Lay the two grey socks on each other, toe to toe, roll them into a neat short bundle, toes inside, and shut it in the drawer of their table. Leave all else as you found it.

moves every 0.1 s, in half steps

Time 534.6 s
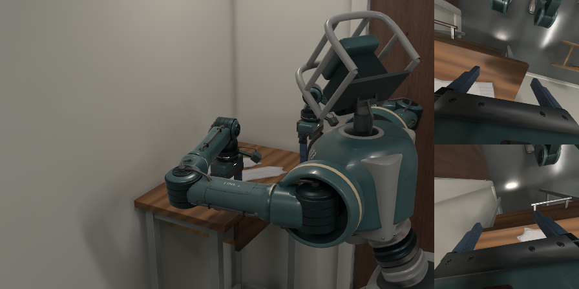C521 R572691696499600500450499414110e644652680 L502693622500600500449500414110e476648552

hold
B504501494
B514505480
B526509462
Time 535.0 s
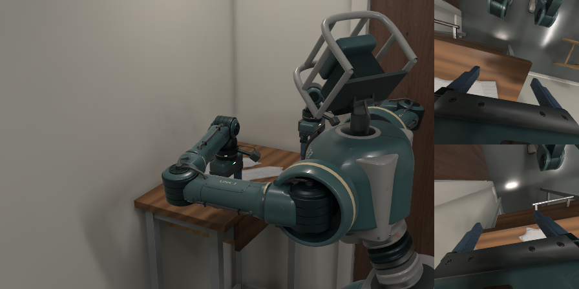C521 R573691697499600500446499416110e645652679 L501693626499600500446500416110e474648555

B536513447
B541514440
B540513442
B533511453
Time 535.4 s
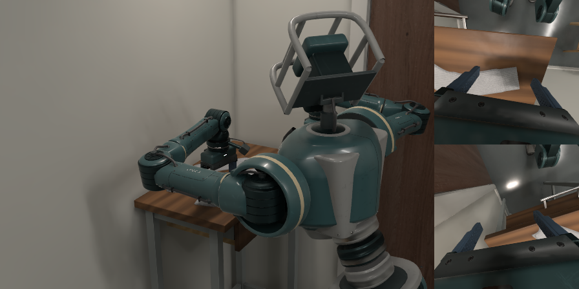C521 R579691701499600500433499426110e647652672 L496693643500600500433500426110e458648577

B521507469
hold
hold
hold
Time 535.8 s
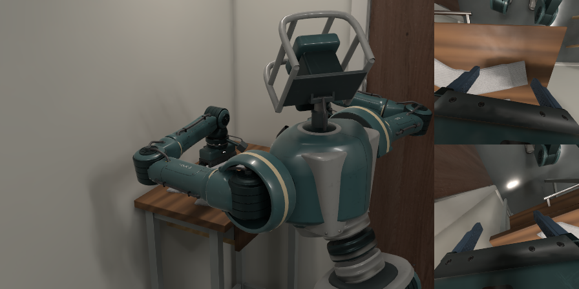C521 R581691702499600500430499428110e647652670 L496693647500600500430500429110e454648585

hold
hold
hold
R500498500 L500498500
R500494500e500494500 L500494500e500494500
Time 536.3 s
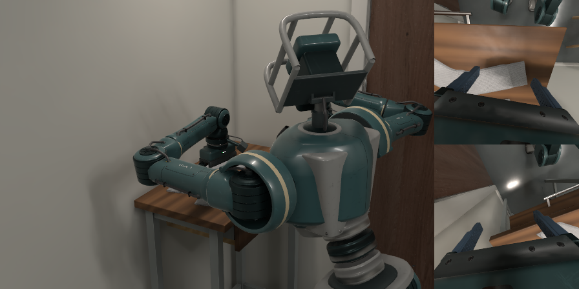C521 R581691702499600500431499428110e647652670 L496693647500600500430500429110e454648585

R500484500e500484500 L500484500e500482500
R500472500e500472500 L500472500e500472500
R500462500e500462500 L500462500e500464500
R500454500e500456500 L500454500e500456500
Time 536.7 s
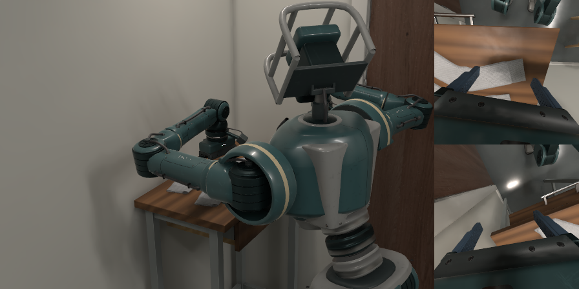C521 R581684702499600500431499428110e647647670 L496686647500600500430500429110e454642585

R500446500e499454502 L500446500e500450500
R500454500e499460502 L500454500e502458501
R500464500e500466500 L500464500e500466500
R500466500e500466500 L500468500e500466500
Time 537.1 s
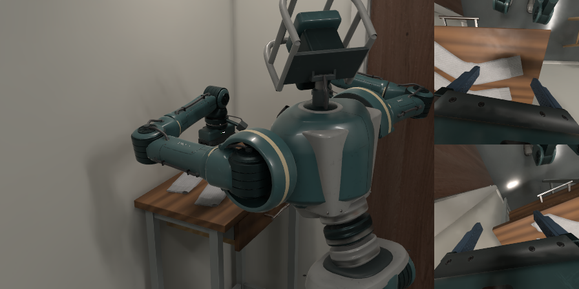C521 R581675702499600500431499428110e647638670 L496677647500600500430500429110e454633585

R500464500e500466500 L500464500e500464500
R500468500e500468500 L500468500e500468500
R500470500e500468500 L500470500e500470500
R500470500e500468500 L500472500e500470500
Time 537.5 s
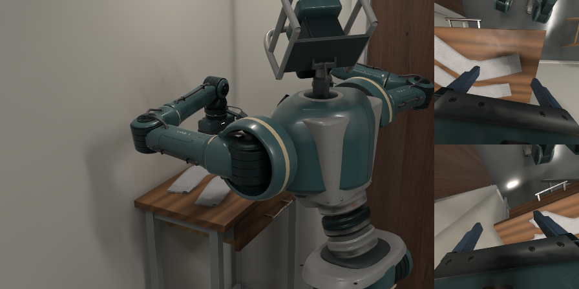C521 R581668702499600500431499428110e647631670 L496670647500600500430500429110e454626585

R500470500e500470500 L500470500e501470498
R500470500e500470500 L500470500e500470500
R500468500e500468500 L500466500e500468500
R500468500e500468500 L500466500e500468500
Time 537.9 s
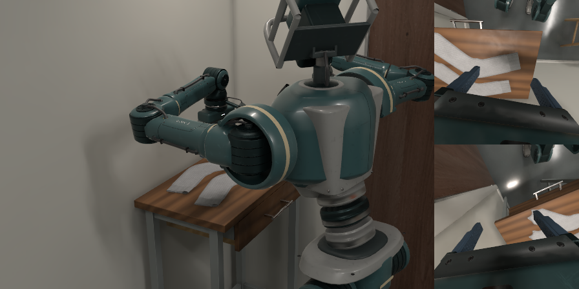C521 R581661702499600500431499428110e647624670 L496663647500600500430500429110e454620585

R500468500e500468500 L500468500e500468500
R500470500e500468500 L500470500e500468500
R500470500e500468500 L500472500e500470500
R500468500e500470500 L500468500e500468500
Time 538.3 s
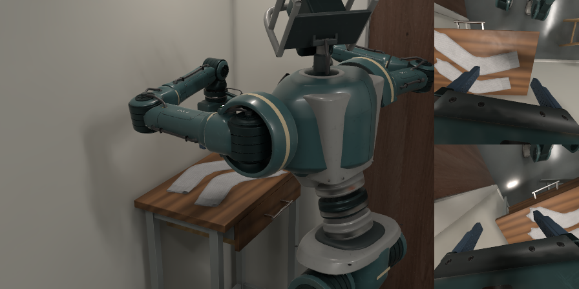C521 R581656702499600500431499428110e647618670 L496658647500600500430500429110e454613585

R500470500e500470500 L500470500e500470500
R500468500e500468500 L500468500e500468500
R500468500e500468500 L500468500e500468500
R500468500e500468500 L500468500e500468500
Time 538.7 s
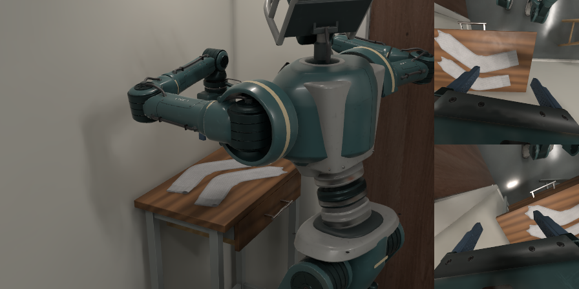C521 R581649702499600500431499428110e647611670 L496651647500600500430500429110e454606585

R500470500e500468500 L500470500e500470500
R500470500e500468500 L500470500e500470500
R500470500e500470500 L500470500e501470498
R500470500e500470500 L500470500e500468500
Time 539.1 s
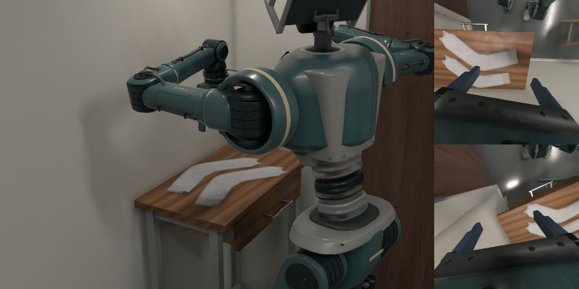C521 R581643702499600500431499428110e647604670 L496644647500600500430500429110e454600585

R500470500e500470500 L500470500e500468500
R500472500e500470500 L500472500e500472500
R500480500e501472498 L500480500e500476500
Re501482498 Le500486500
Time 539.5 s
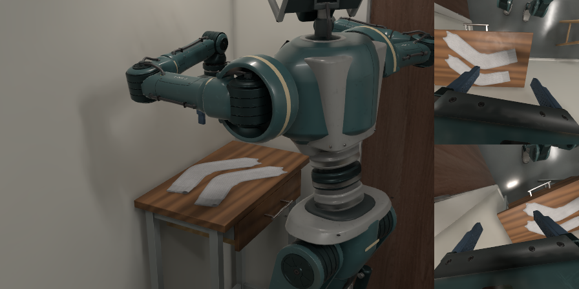C521 R581637702499600500430499428110e647598670 L496639647500600500430500429110e454594585

R500498500 L500498500
hold
hold
hold
hold
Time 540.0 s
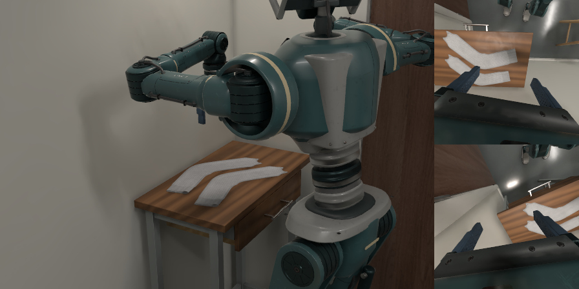C521 R581637702499600500431499428110e647597670 L496639647500600500430500429110e454593585

hold
R499502502500502500500
R498506501499504502500
R498510501499506502500
R497512503498508501500e498508501
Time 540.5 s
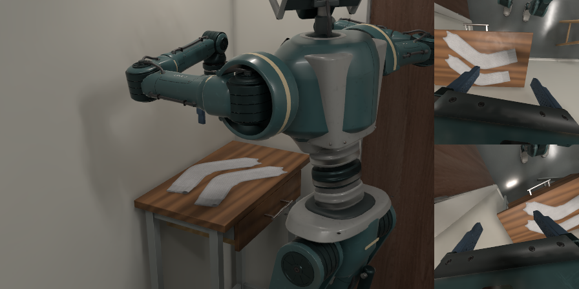C521 R580638702498600500429498430110e647598670 L496639647500600500430500429110e454593585

R495514505497508503500e495512503
R491518504497510503500e495514503
R491522504497512503500e496518501
R489524503497512503500e493518502
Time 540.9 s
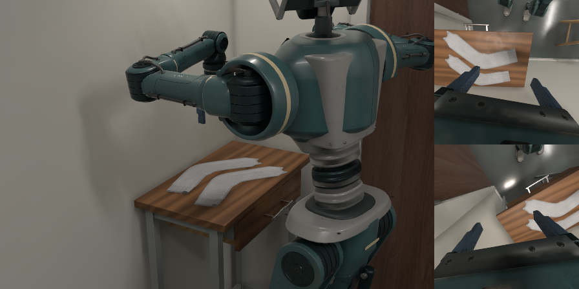C521 R579642703496600497423495436110e647600670 L496639647500600500430500429110e454593585

R484526504497512505500e493520502
R481530503497514505500e490518506
R477530502497514505500e488520507
R475530502497512503500e485522509
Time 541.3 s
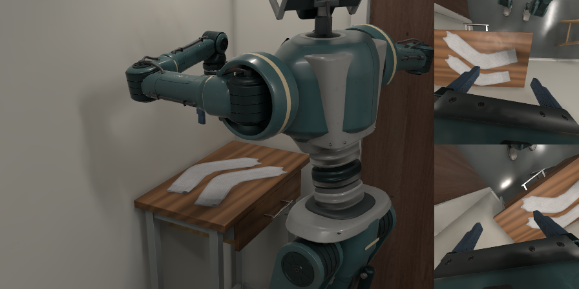C521 R574649704492600495418491444110e645604671 L496639647500600500430500429110e454593585

R470530503497512503500e483522510
R467530502497512503500e482516512
R465530501497510503500e480516513
R465528499497510503500e478518513
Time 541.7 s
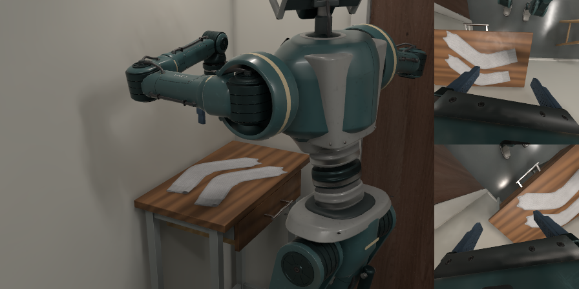C521 R568655704490599493413488451110e641608674 L496639647500600500430500429110e454593585

R465526499498510501500e478512515
R465524501499508502500e478508515
R465522501499506502500e475506516
R467520500500506500500e475504516
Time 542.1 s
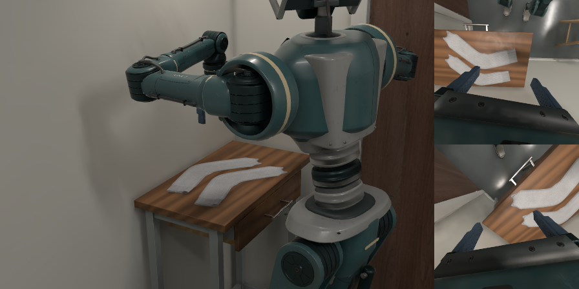C521 R560660704489599493411487457110e635611677 L496639647500600500430500429110e454593585

R468518502502506499500e475502516
R470514503502504499500e478498515
R475512502502504499500e480496513
R479510503502504499500e484492512
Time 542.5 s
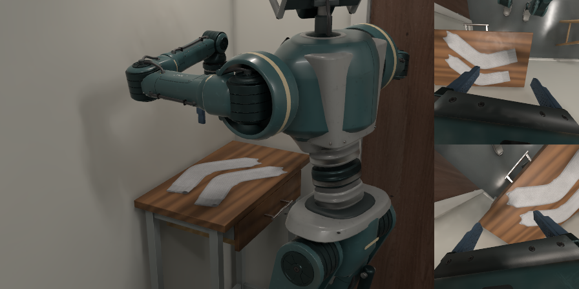C521 R554663704490599495409489460110e630610680 L496639647500600500430500429110e454593585

R482508504e485496510
R484504504502502499500e490496508
R489504501e492494506
R491504502502502501500
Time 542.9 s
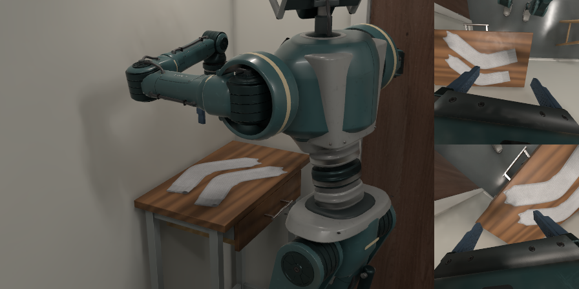C521 R551664705491599496409490461110e628609682 L496639647500600500430500429110e454593585

R496502501
hold
hold
R481522509500504500460 L474544512505490503460
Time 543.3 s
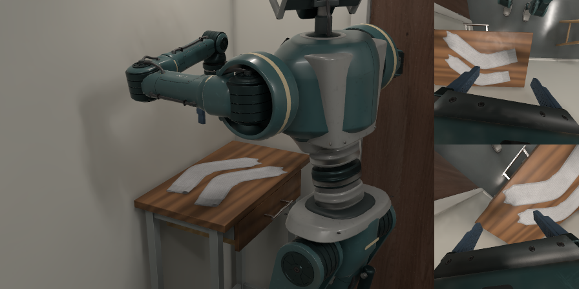C521 R551665705490599497408490462110e627610682 L496639647499600501430500428110e454593585

R464546519500508500460 L450586524511480507460
R454560525499508502460 L437610529513476507460
R454556525499508502460 L439606529514476508460
R457556524499510502460 L441604528514476508460
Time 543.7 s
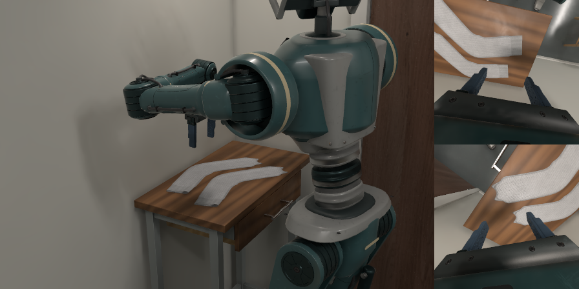C521 R543675710489599496406489467082e618618684 L484658653494599508442503419080e452603581

R455556523499510502460 L440606530514476508460e503544488
R454556525499510502460 L439606529514478510460e506542491
R456556526501508502468 L439604529516478510500e513546497
R457556524501508502500 L439604527516476508500e519552499
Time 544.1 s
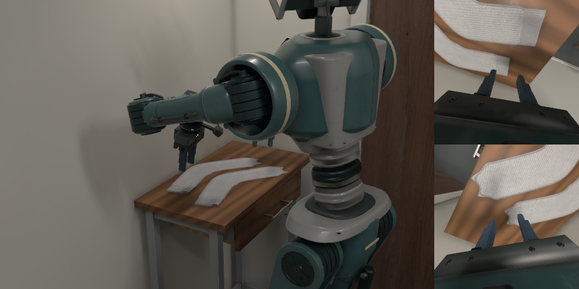C521 R532689715488599497404487474042e607626684 L470683660485597518458510410040e454613580

R459550522499508502500 L443598526514478508500e524548502
R474532514500506500500 L465564516509486504500
L488522507
hold
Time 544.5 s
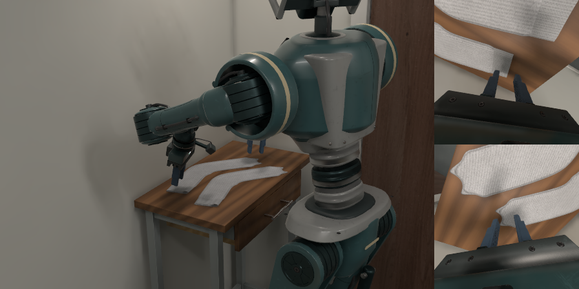C521 R527694718487599497403487477032e599629683 L464694662481596522465514407031e457620580

hold
hold
hold
R497516503 L505516503
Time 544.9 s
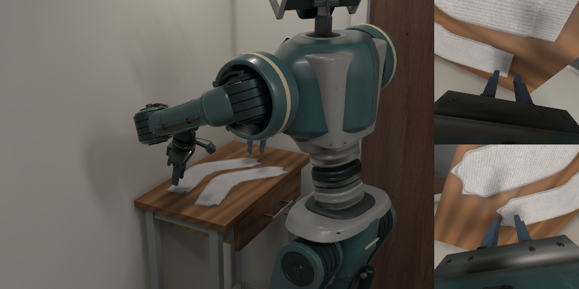C521 R528694718487599497403487477032e599629683 L464694662481596522465514407031e457620580

R496534507500502500500 L511532507
R496544507 L514540510
R496538507500502500500 L512536509
R497524503 L509522504
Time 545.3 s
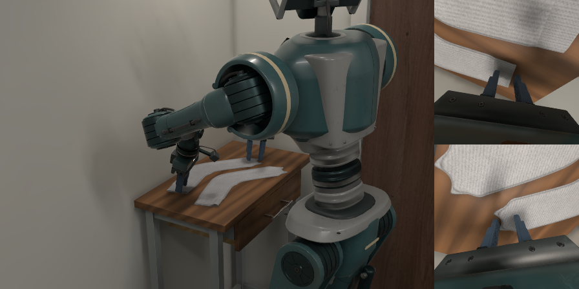C521 R527702719487599497403487479032e596632682 L467702664481596522465514407031e462624583

hold
L500500500
hold
R501500502
R501504502 L500504500
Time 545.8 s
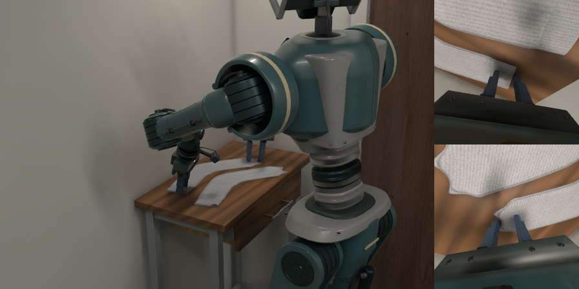C521 R527703720487599497403487479032e595632681 L467702664481596522465514407031e462624583

R500508500 L500510500
hold
hold
R486506496500500500468 L503504511500500500469
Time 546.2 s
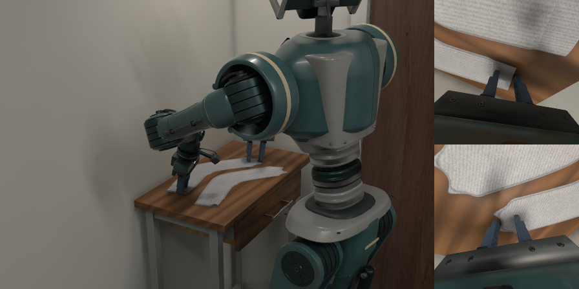C521 R527703720487599498403487479032e595632681 L467703664481596522465514407032e463625583

R477506494 L507506520
R477506494 L507506520
L503506511
hold
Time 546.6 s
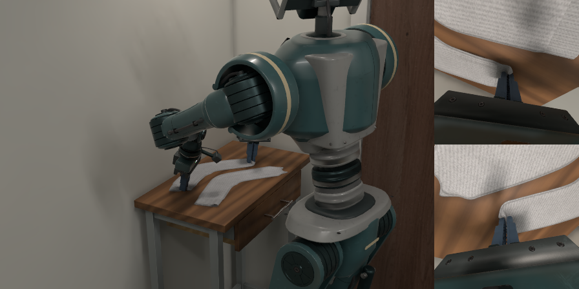C521 R523704719487599498403487479004e592633681 L468703667481596522465514407003e466625586

hold
hold
hold
R509470498 L503470488
R517438492 L506436477e454466478
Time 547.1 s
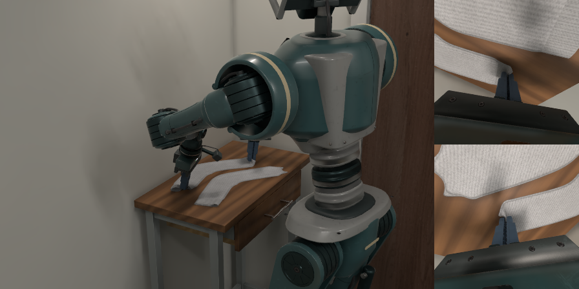C521 R524700718487599498403487479003e594632681 L469699666481596522465514408002e464624585

R524424481e552468516 L515422458e444458469
R531438467498498499500 L528438441
R536466456498494499500 L540466426498496499500
R539494446498494499500 L549492416498494499500
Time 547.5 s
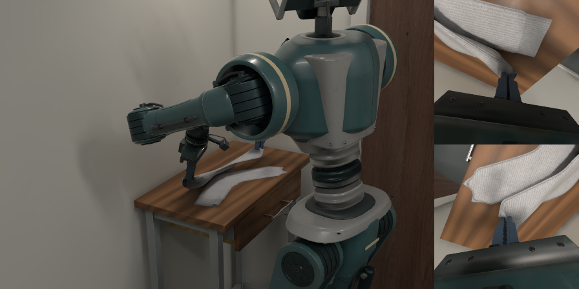C521 R530689712487599497404487477003e605627683 L474689655481596522465514407002e453618577

R539514444500494500500 L551514416499494502500
R537524448500494500500 L548524426e490518468
R531534454 L541534445498498499500e499518481
R526544463 L535544462498498499500e508524492
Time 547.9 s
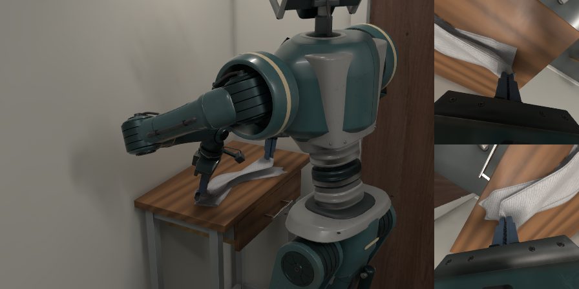C521 R538695700487599497404487474003e615626681 L485694639480596521468514406002e451622570

R522548471 L529550475
R517544474 L525546482
R510528484500498500500 L515528490
hold
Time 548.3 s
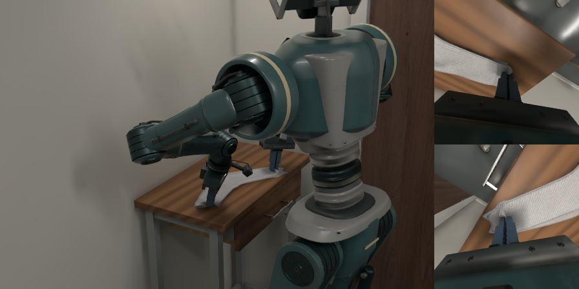C521 R541702696487599497405487473003e618628679 L489702636479596521469514406002e453627569

R500502500
hold
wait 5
R500496500500500500531 L500492500500500500540
R500490500 L500482500500500500540
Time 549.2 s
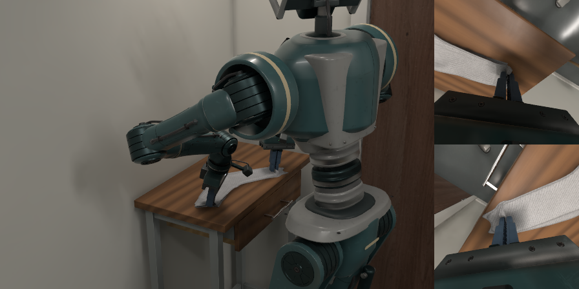C521 R541702696487599496405487473008e618628679 L489701636480596521468514406009e453627569

R501482502 L500466500500500500540
R505480503 L497454495500500500532
R516484510 L485454478e474472481
R523494514 L471462453499500498500e462470457
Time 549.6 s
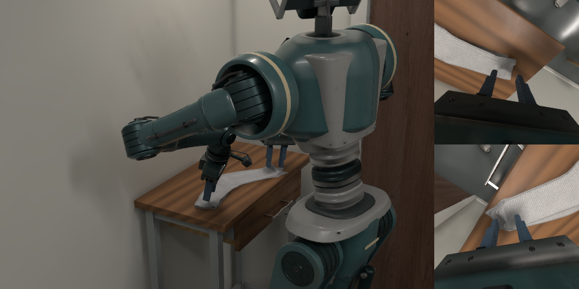C521 R543699697487599497405487473034e620626679 L488693634480596521468514406045e450623567

R520508511 L455476426e453472426
R513520507 L444488405499500496500e452476399
R506526502 L437494394499500496500e457474381
R502526499 L437496393e467470375
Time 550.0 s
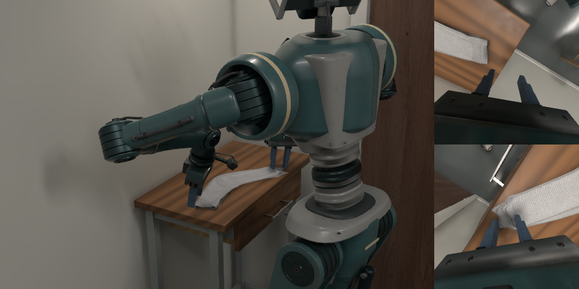C521 R546702699487599496405487473034e621626679 L477689615482596521469514406050e440618547

R500518500 L437494394497500497500e479464377
L437494394497500495500e490460371
L436496396497500495500e502458368
L437496394e514454369
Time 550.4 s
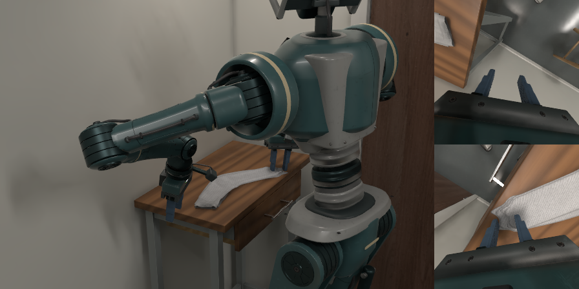C521 R546703699487599497405487473034e621626678 L464688593485597519469514406050e438609520

L437494394497500497500
L441494402497498495500
L462496438
L485498478
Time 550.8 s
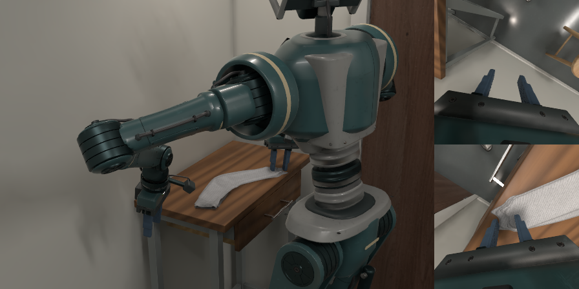C521 R546703699487599497405487473034e621626678 L453687574488598518470514406050e444601498

L498500499
hold
R500508500500500500466
R496508499
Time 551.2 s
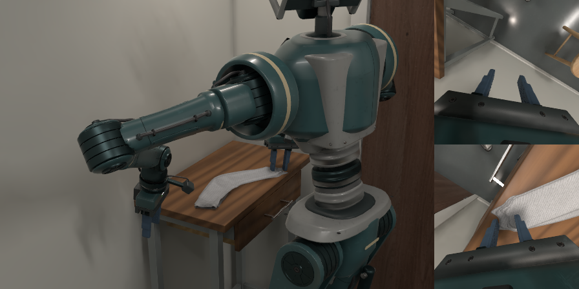C521 R546703699487599497405487473034e621626678 L452687574488598518470514406050e444601497

R488508497
R485510494
R487510495
R493510496498500499500
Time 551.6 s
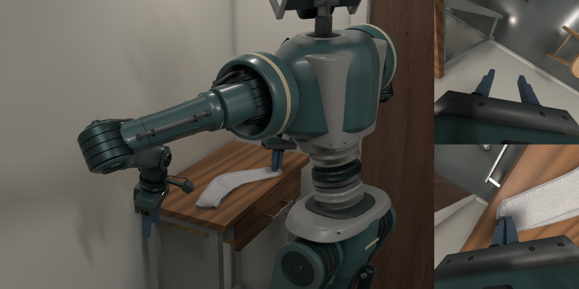C521 R543703698487599497405487473003e619628678 L452687574488598518470514406050e444601498

R495506497499500496500
R489486495505500481500
R479464494510500463500
R469454494514500454500
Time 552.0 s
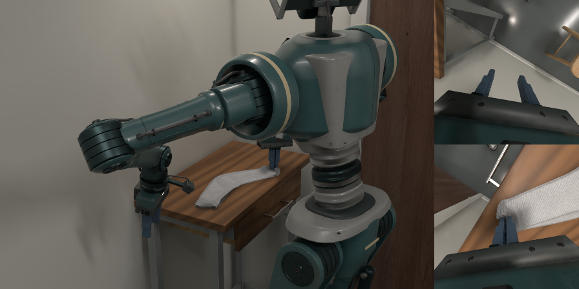C521 R541700697500600500404500473003e612630680 L452687574487598518470513406050e444601498

R463462490515500450500
R456472488515502450500
R450478487515502450500
R446488486515500452500
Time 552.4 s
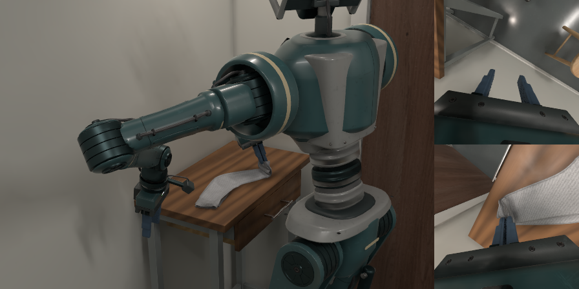C521 R532694695535593509410536475003e586633681 L452687574487598518470513406050e444601498

R442498485514500454500e358490475
R444506485511500459500e364482466
R447510488511500466500e376486451
R456520488509500475500
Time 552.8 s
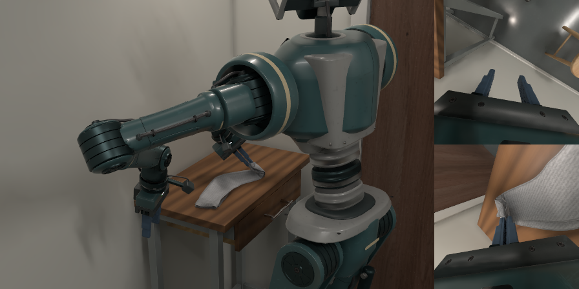C521 R520695692561578517425563479003e558631673 L452687574488598518470514406050e444601498

R465524491507500483500
R481518495503498490500
hold
R502502501500500500500
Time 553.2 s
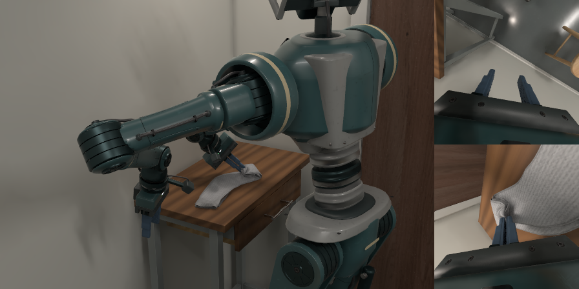C521 R515698690567572519431570480003e546631665 L452687574488598518470514406050e444601498

hold
hold
R500500500
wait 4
R492492498500500500540
